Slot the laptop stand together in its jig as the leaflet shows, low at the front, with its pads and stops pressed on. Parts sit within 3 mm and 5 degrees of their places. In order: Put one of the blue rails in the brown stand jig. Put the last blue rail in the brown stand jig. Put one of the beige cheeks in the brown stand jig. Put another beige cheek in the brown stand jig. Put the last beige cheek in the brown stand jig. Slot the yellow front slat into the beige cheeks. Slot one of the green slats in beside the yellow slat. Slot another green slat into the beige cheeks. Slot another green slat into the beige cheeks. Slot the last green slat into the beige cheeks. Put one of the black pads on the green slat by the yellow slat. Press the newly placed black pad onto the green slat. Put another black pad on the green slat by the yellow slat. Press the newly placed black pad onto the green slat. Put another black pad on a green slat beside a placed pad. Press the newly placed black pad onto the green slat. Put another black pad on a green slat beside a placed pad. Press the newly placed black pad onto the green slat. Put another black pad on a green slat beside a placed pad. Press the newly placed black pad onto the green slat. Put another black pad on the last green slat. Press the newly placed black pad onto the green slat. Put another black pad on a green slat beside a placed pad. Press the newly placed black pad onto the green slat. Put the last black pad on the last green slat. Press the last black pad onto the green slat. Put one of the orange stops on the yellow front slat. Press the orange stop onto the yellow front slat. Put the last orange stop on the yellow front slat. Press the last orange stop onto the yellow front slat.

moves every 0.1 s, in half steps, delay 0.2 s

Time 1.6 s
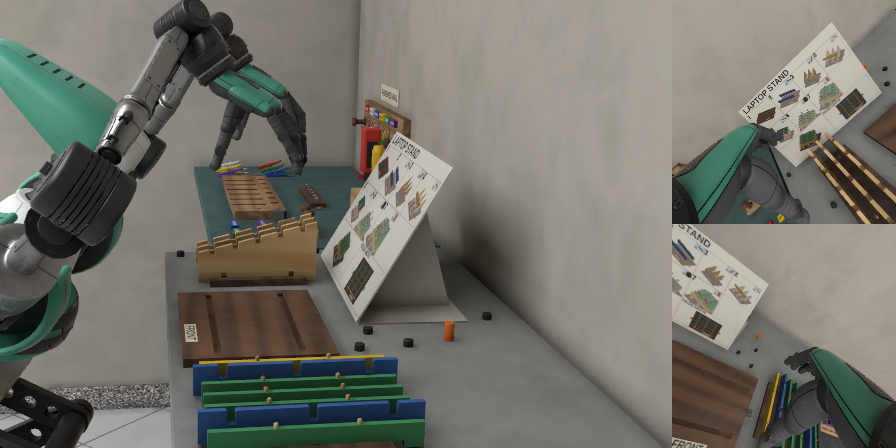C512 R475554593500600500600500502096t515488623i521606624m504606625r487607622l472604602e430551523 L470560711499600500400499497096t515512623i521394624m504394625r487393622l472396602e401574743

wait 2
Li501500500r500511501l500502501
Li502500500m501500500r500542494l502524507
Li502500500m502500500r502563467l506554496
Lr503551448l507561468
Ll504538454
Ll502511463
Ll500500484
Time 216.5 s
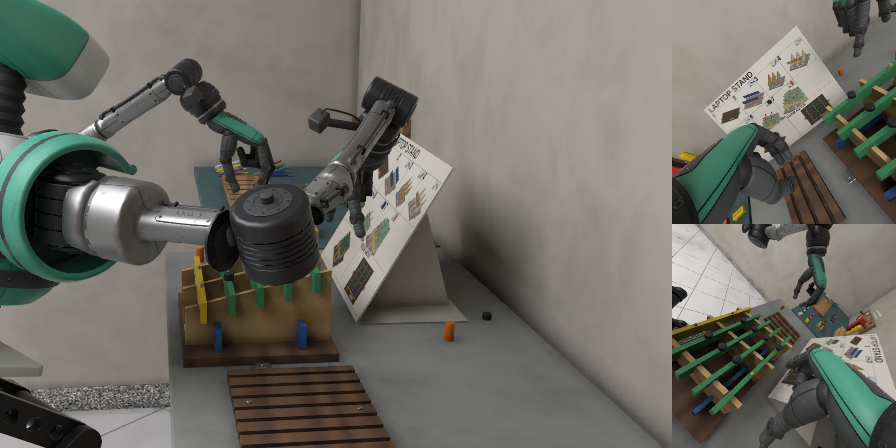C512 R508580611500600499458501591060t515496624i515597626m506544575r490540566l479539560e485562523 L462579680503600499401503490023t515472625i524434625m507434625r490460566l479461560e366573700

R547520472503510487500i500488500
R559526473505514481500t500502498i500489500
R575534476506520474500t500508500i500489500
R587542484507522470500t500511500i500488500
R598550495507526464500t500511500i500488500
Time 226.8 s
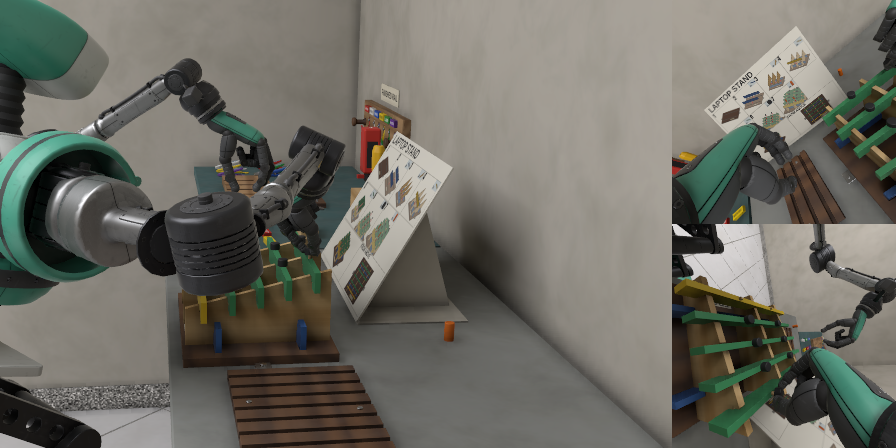C512 R493590613536586536430499571003t515534624i515560626m507544566r490542559l478541554e470560502 L462578680503600499401503490023t515472625i524434625m507434625r490460566l479461560e366573700

R499488502500500500500t503512497m500501498r500501498
hold
R498494499t501509497i501491497l500500499
Rt500506498i501493498l501500500
Rm500499502r500499501l501499501
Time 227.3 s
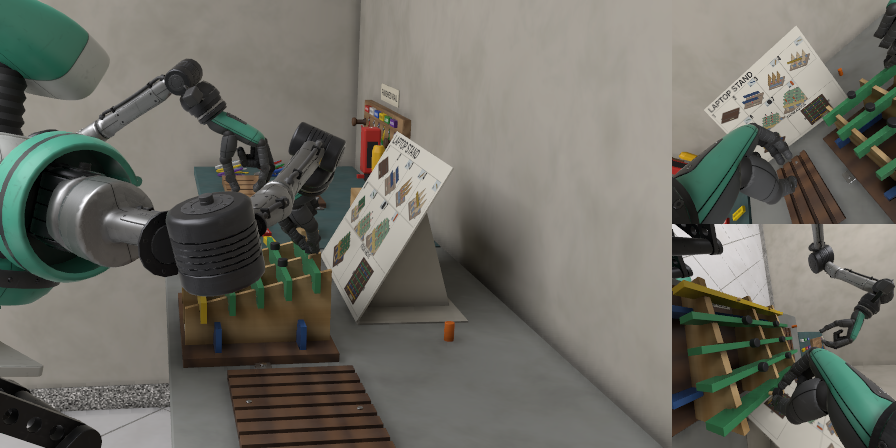C512 R493589613536586536430499571003t516534624i516559626m507545563r490543557l478542552e470560502 L462579680503600499401503490023t515472625i524434625m507434625r490460566l479461560e366573700

Ri501493498r500499502l501499502
Rm500499502
hold
R498498496
R499500494
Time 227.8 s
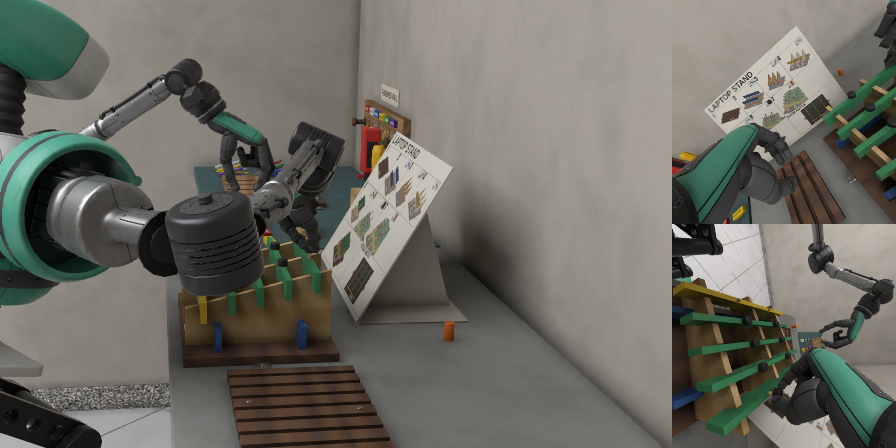C512 R493589613536586536430499571003t516534624i515559626m507544565r490542558l479541553e470559502 L462579680503600499401503490023t515472625i524434625m507434625r490460566l479461560e366573700

R499502494
R498508499
R500512500
R500512500
hold
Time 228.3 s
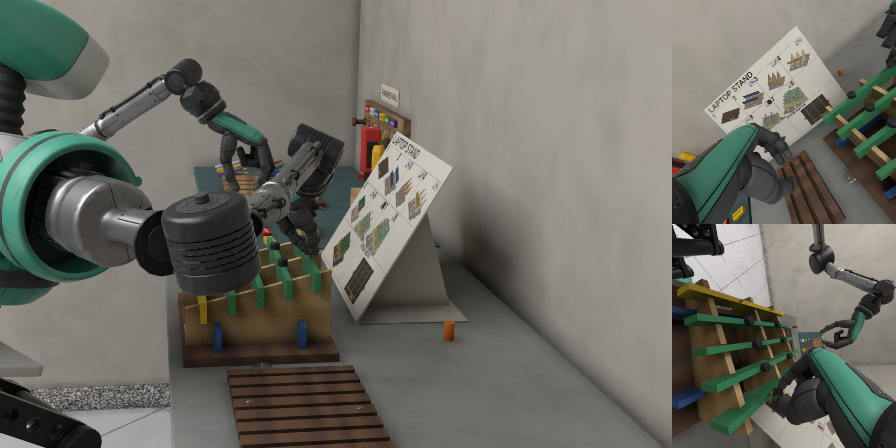C512 R492590612536586536430499571003t516534624i515559626m507544566r490542558l479541553e469559501 L462579680503600499401503490023t515472625i524434625m507434625r490460566l479461560e366573700

hold
hold
Rt500503499i500497499
Rt500499500i500499500
Ri500501500
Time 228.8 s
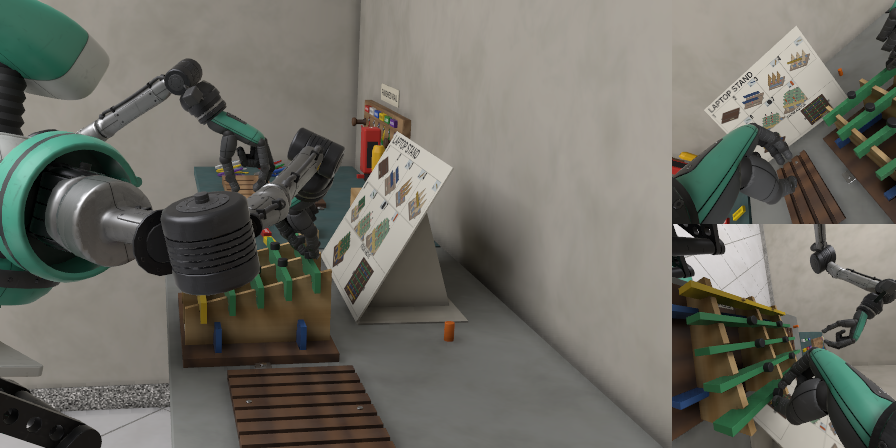C512 R492591612536586536430499571003t516534624i515559626m507544566r490542558l479541553e469559501 L462579680503600499401503490023t515472625i524434625m507434625r490460566l479461560e366573700

Rt500499500i500502500
Rt500498500i500502500
hold
Ri499502500m500500501r500500501l500500501
Rt500501500i500501499m500500502r500500502l500499503
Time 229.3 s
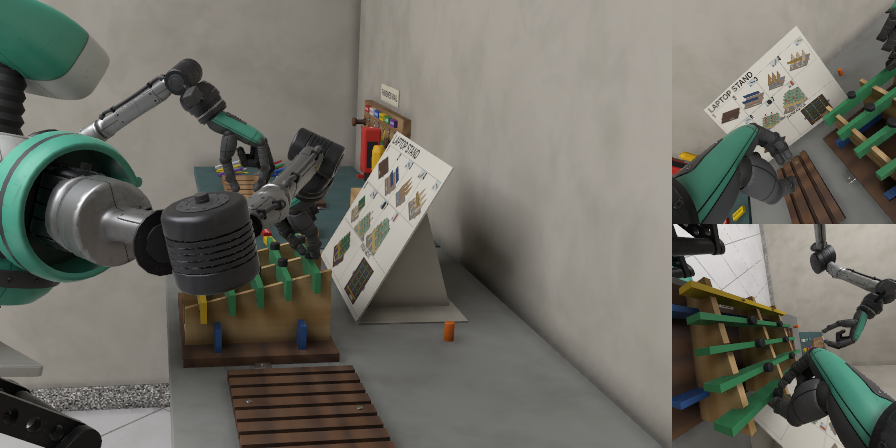C512 R493591612536586536430499571007t515531624i515562626m507544566r490542558l479541553e469559501 L462579680503600499401503490023t515472625i524434625m507434625r490460566l479461560e366573700

R500492500t500498500i500504499l500499504
R500480500497500503500i500503499m500500502r500500502l500499504
R506474499490500509500m499500502r500500502l500500504
R511478499476500522500l500500502
R515486497469500531500m500500502r500500502l501500502
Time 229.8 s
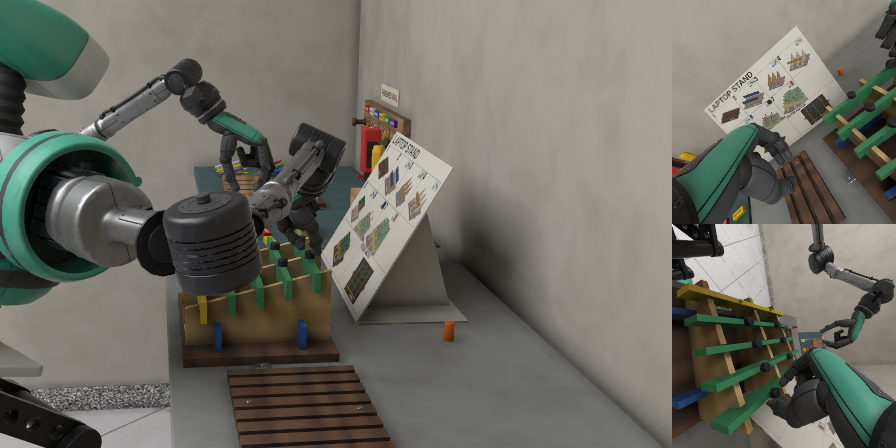C512 R493588612533588534430499571011t515529624i515565625m507544569r490542561l478539558e471560503 L462578680503600499401503490023t515472625i524434625m507434625r490460566l479461560e366573700

R518492497465500536500m500500502
R518498497465500536500m500500502r499500502
R515502497469500531500m500500502
R511508499475500524500m500500502r500499501
R506510499484500513500m500500502r500499501
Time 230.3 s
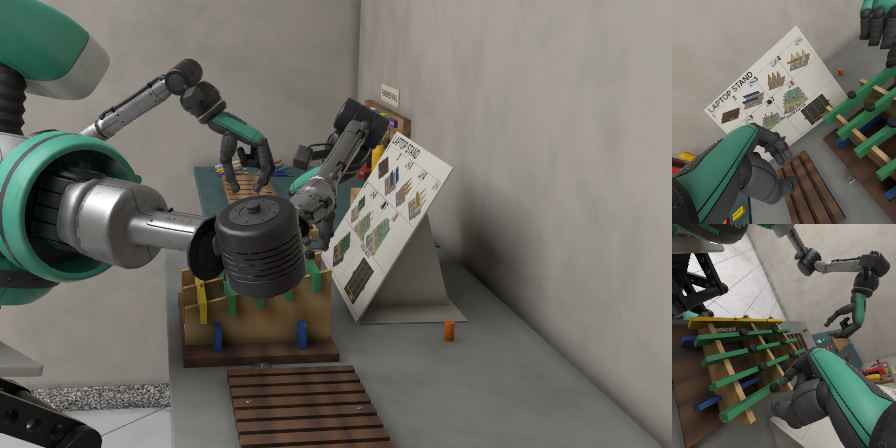C512 R496587611508599509430499571011t515529624i515566625m506544571r490542564l479539560e482564517 L462579680503600499401503490023t515472625i524434625m507434625r490460566l479461560e366573700

R501514498493500505500m500500502
R501522498r500499501
R501530498
R501534498
R504538498
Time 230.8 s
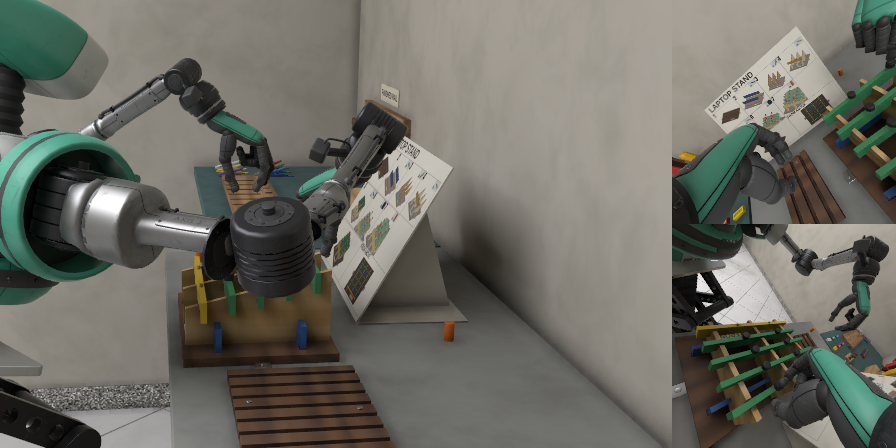C512 R496589610499600500430499571011t515529624i515565625m506544574r490541565l479539560e485566523 L462578680503600499401503490023t515472625i524434625m507434625r490460566l479461560e366573700

hold
Ri499504503
Ri499505503
Ri499506504
R507538495i499507503
R507542495i499508503
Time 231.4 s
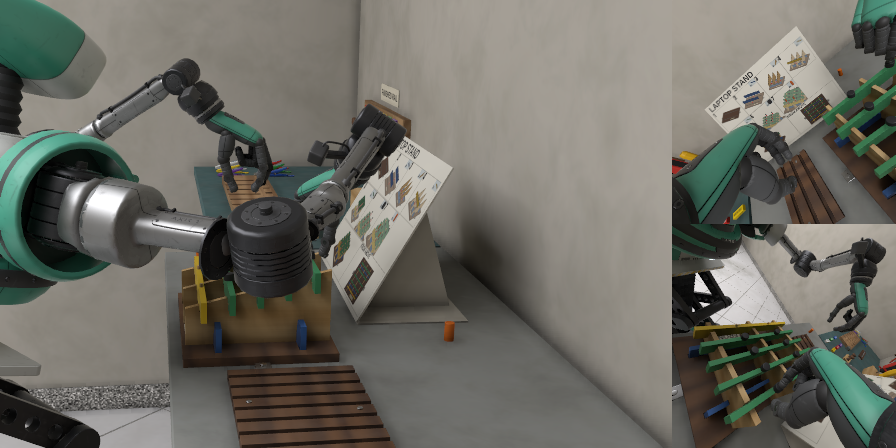C512 R496589611498600502430497571009t515529624i516562624m507544574r490540566l479539560e485566523 L461578680503600499401503490023t515472625i524434625m507434625r490460566l479461560e366573700

R507546495i499509503
hold
Ri499510502
hold
Ri499511502
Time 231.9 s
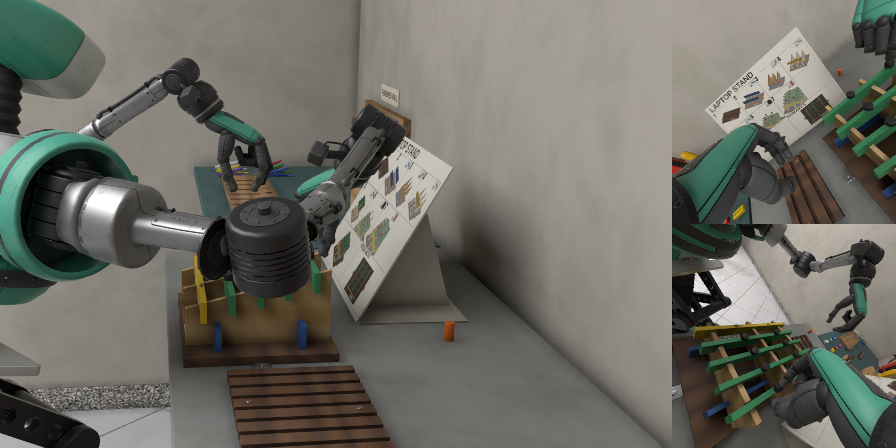C512 R496589610498600503430497571010t515529624i515562625m506544574r490540566l479539560e485566522 L461578680503600499401503490023t515472625i524434625m507434625r490460566l479461560e366573700

hold
R507546498i499511503
hold
Ri499512503
hold
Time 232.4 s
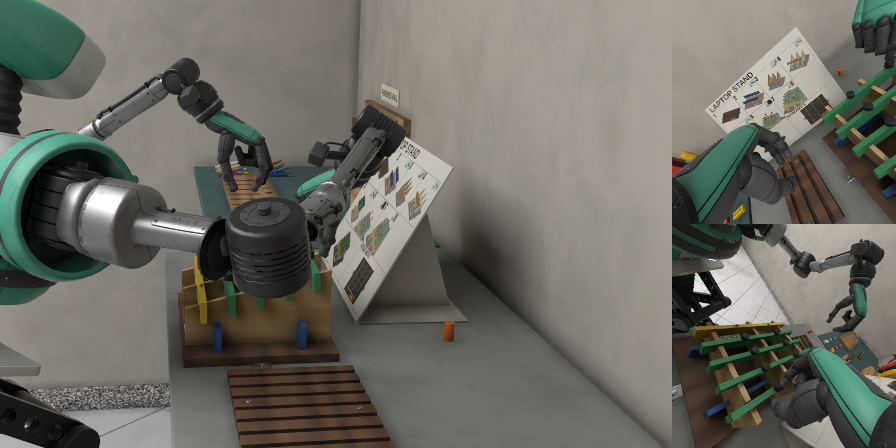C512 R496589610498600503430496571010t515529624i515563625m506544574r490540566l479539560e485566522 L461578680503600499401503490023t515472625i524434625m507434625r490460566l479461560e366573700

Ri499513502
hold
R507532498i499513502
R507506498i499513503e503492505
R506492499
R504492501
R503494500i500501500
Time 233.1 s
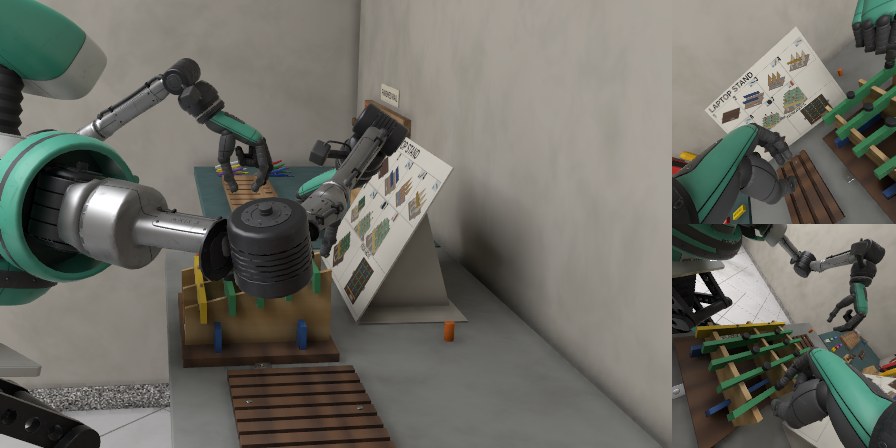C512 R497588610498600501430498571014t515529624i515572627m506544574r490540566l479539560e485565523 L462579680503600499401503490023t515472625i524434625m507434625r490460566l479461560e367574700

R501498498i501492498
R501508498i501490498
R502520501i500492498
R502528501
R501532498i500497500
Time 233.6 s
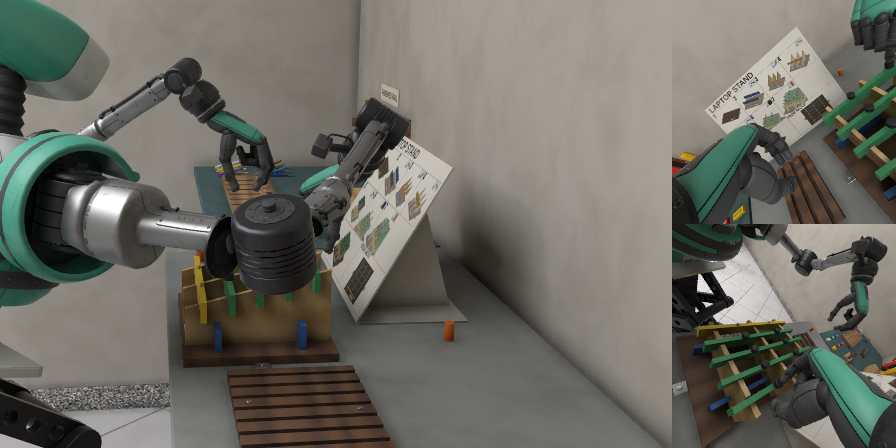C512 R497588610499600499430500571013t515528624i515568626m506544574r490540566l479539560e485565523 L462578680503600499401503490023t515472625i524434625m507434625r490460566l479461560e367573700

R504534498
Ri500498500
Ri500499501
hold
Ri500500501
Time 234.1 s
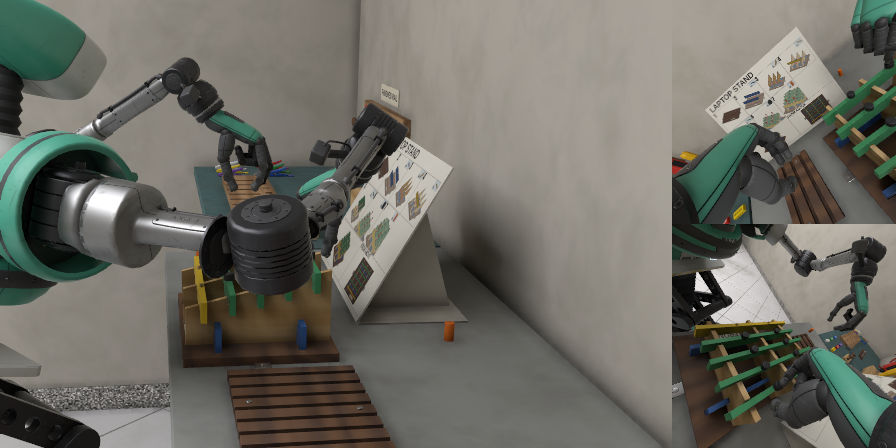C512 R496589610498600502430498571011t515529624i515565625m507544574r490540566l479539560e485565523 L461578680503600499401503490023t515472625i524434625m507434625r490460566l479461560e366573700

R505522497496500499500
R501502498498500499500
R503482500500500500500t500498500i500503501
R508464499i500503501
R524454496t500498500i500502500
R546458492
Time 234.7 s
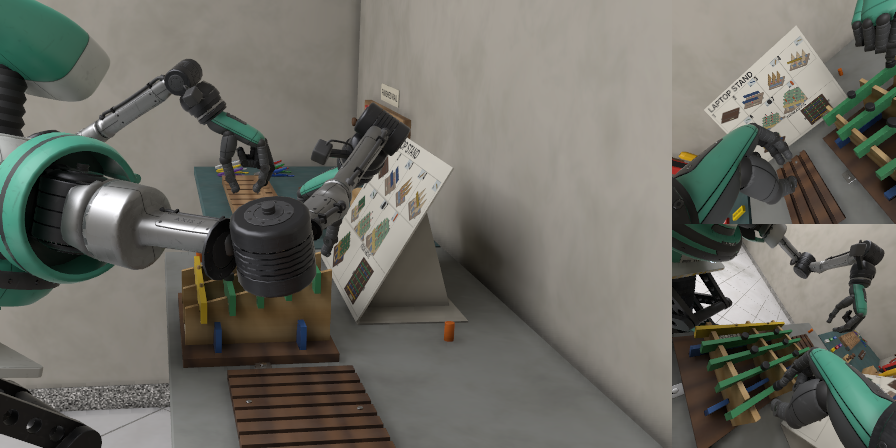C512 R497587610497600502430497571012t515528624i515566626m507544574r490540566l479539560e485565524 L463579680503600499401503490023t515472625i524434625m507434625r490460566l479461560e367574700

R563468490
R569478489
R553486492
hold
hold
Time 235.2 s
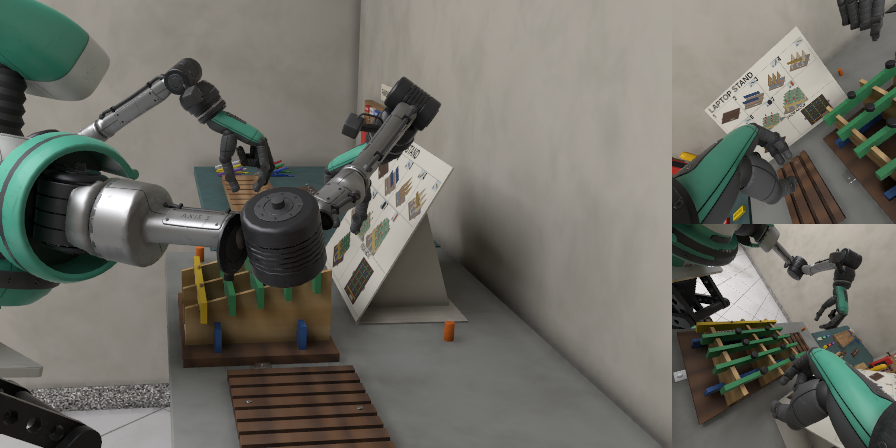C512 R510578608497600502430497571014t515526624i515567626m506544574r490540566l479539560e488564531 L462578680503600499401503490023t515472625i524434625m507434625r490460566l479461560e367573700

hold
hold
hold
Rt500496501i500506501m499500504
R500500500t500484502i500519502m499505523
Rt500471501i503529501m498528544
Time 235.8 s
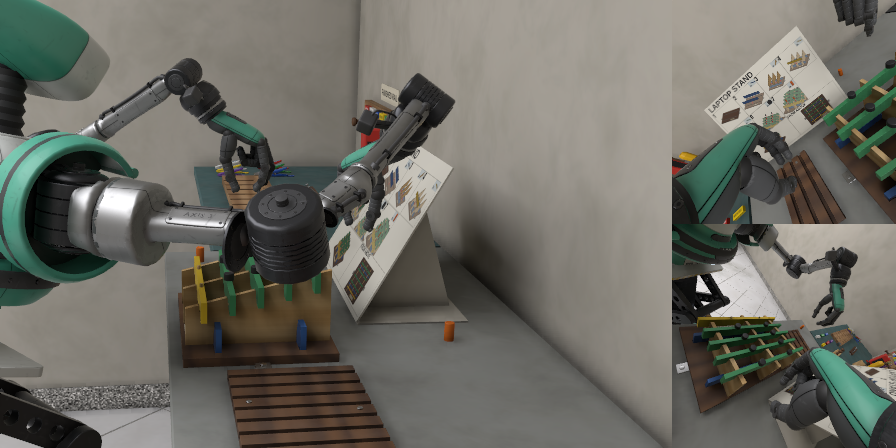C512 R512577608498600502430497571014t515526624i515567626m506544574r490540566l479539560e489564532 L462578680503600499401503490023t515472625i524434625m507434625r490460566l479461560e367574700

Rt500467498i506529498m498551545
Rt500476496i506520496m498553526
Rt500488497i506510497m503535506
Rm503518500
hold
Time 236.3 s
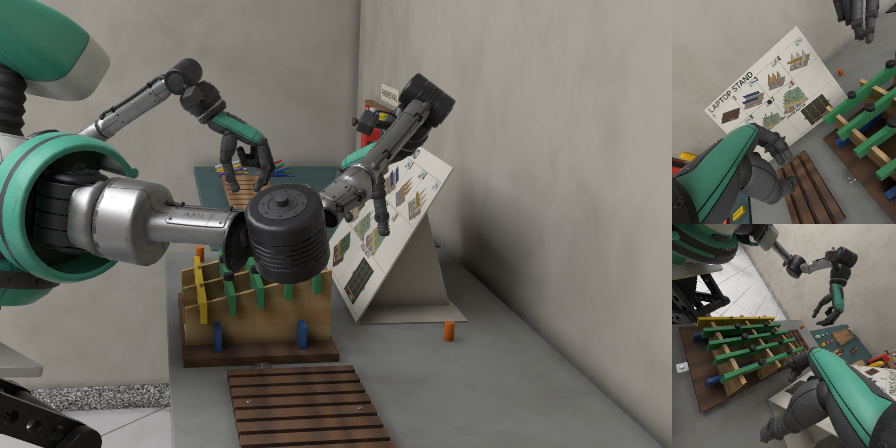C512 R512578608498600502430497571093t515490624i521602625m504595626r490540566l479539560e489564532 L462578680503600499401503490023t515472625i524434625m507434625r490460566l479461560e367574700

hold
R506502499500502500500t500502501i501500500m500496500
R512506502500506500500t500508502i500494500m500490500
R517510504500508500500t500511502i500491500m500489500
R522510502500510500500t500513501i500492499m500488500
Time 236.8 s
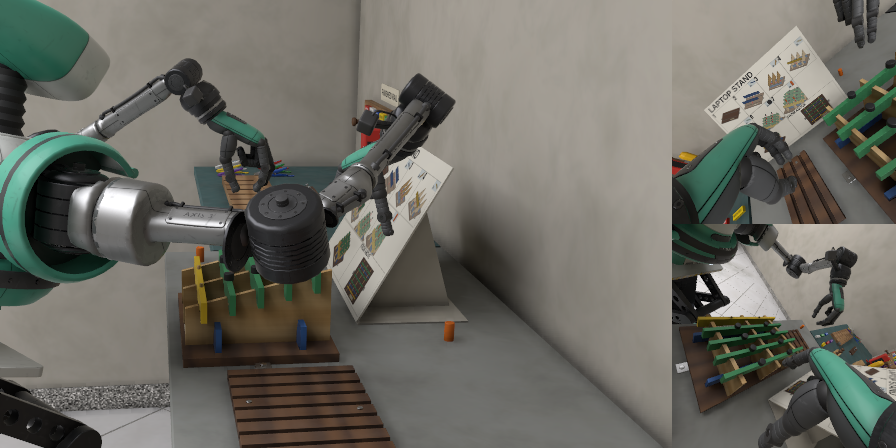C512 R513578608498600502430497572096t515489623i524600626m506604625r490540566l479539560e489564532 L462578680503600499401503490023t515472625i524434625m507434625r490460566l479461560e367574700

R526512503500512500500i500492499m500488500
R527514505498514499500i500490500m500488500
R530516504498516499500t500504499i500489500m500488500e498494499
R532518506500516500500t500508499i500488500m500488500e498494499
R533520504500518500500t500509500i500488500m500488500e502502504
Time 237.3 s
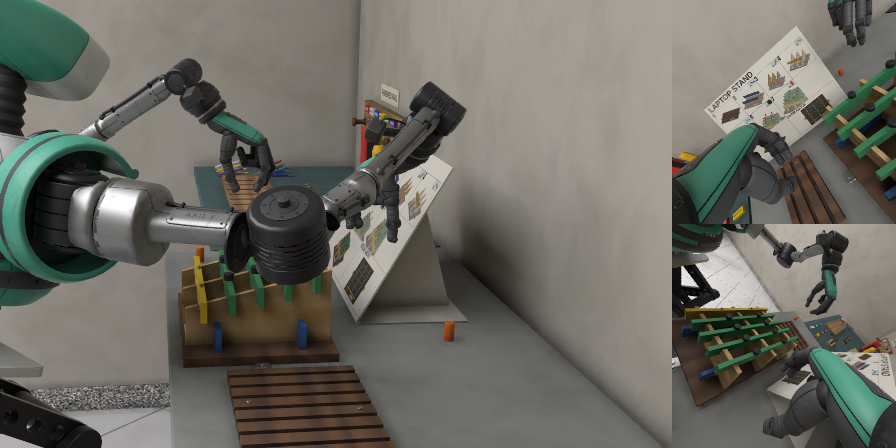C512 R518581609498600501437498578069t515503625i524587625m506586626r490540566l479539560e489564533 L462578680503600499401503490023t515472625i524434625m507434625r490460566l479461560e367574700

R535524505498518499500t500510500i500488500m500488500e502508507
R539528506498518499500t500511500m500494500
R540532508500518500500t500510500i500494500m500494500
R540536505500518500500t500511500i500496500
R540538505498518499500t500501499m500497499
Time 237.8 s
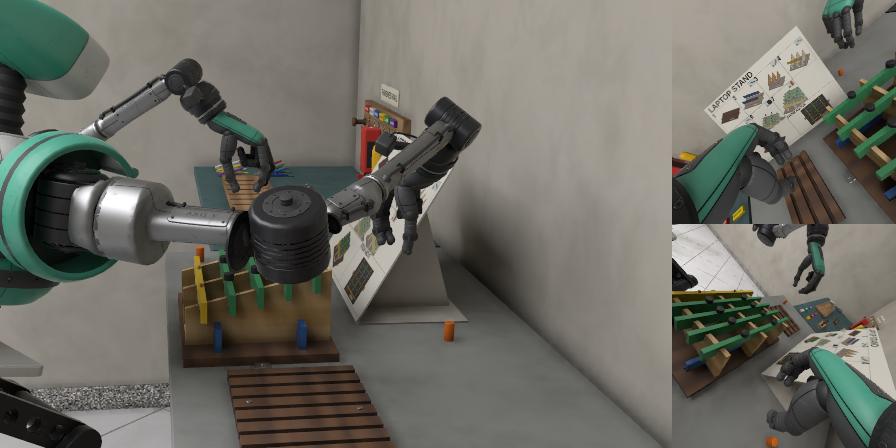C512 R528587611498600501451499587036t515518625i524568626m506569626r490540566l479539560e489565535 L462578680503600499401503490023t515472625i524434625m507434625r490460566l479461560e366573700

R542542506498520499500t500506499i500496499m500496499r500500499l500500498
R540546508500518500500t500504500i500500499m500499500r500500501l500500499
R539548506500518500500t500504500i500499500m500499500r500500501
R537548505498516499500t500500501i500502500m500502500r500500501l500500501
R533546504500516497500t500501500
